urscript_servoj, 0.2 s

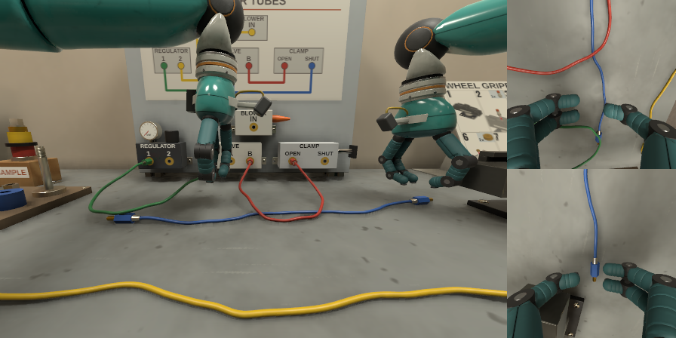R joints 99 72 -71 93 93 -95 28, 528 -296 36, -9 -10 -99, 96 27 -11, 29, tips 0 -23 129, 12 22 131, -12 22 131. L joints 105 44 -65 93 93 -102 73, 489 63 57, -9 6 -99, -100 0 9, 29, tips 0 24 129, 12 -23 130, -12 -23 130. Torso joints 406. Base. Head 0 12. Camera 192 0 138, 98 0 -21, 0 -100 0
servoj([1.7342, 1.2515, -1.2354, 1.6199, 1.6315, -1.6604, 0.4903]) # right
rq_move(197) # right
set_thumb([0.000, -0.023, 0.129]) # right
set_index([0.012, 0.022, 0.131]) # right
set_middle([-0.012, 0.022, 0.131]) # right
servoj([1.8353, 0.7598, -1.1323, 1.6260, 1.6240, -1.7748, 1.2657]) # left
rq_move(196) # left
set_thumb([0.000, 0.024, 0.129]) # left
set_index([0.012, -0.023, 0.130]) # left
set_middle([-0.012, -0.023, 0.130]) # left
set_torso([0.406])
set_base([0.000, 0.000, 0.0000])
set_head([0.0012, 0.2086])

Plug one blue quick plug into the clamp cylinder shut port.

servoj([1.7300, 1.2483, -1.2413, 1.6170, 1.6230, -1.6617, 0.5040]) # right
set_middle([-0.012, 0.023, 0.131]) # right
servoj([1.8003, 0.7813, -1.1385, 1.6424, 1.6302, -1.7700, 1.3670]) # left
rq_move(195) # left
set_index([0.012, -0.023, 0.131]) # left
set_middle([-0.012, -0.023, 0.131]) # left
set_base([0.000, 0.000, -0.0001])
